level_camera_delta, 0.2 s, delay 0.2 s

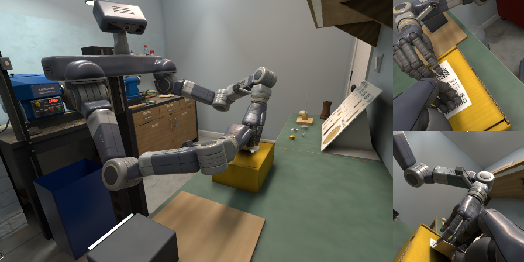R 133 266 622, 39 68 62, 36 -73 58, 0, tips 15 40 123, 22 51 126, 4 52 124, -13 49 121, -28 49 109. L 186 285 718, 2 98 18, 51 -16 84, 54, tips 15 -11 124, 21 -82 125, 4 -79 124, -12 -82 121, -28 -85 109. Base. Camera 388, -2 32 95, 100 6 0

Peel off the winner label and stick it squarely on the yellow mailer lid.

R501500500500500500512t500490500i500511500m500509501r500509500l500512500 L501504501502500500504i500501501m499492503r500499500l500500500 B500500500
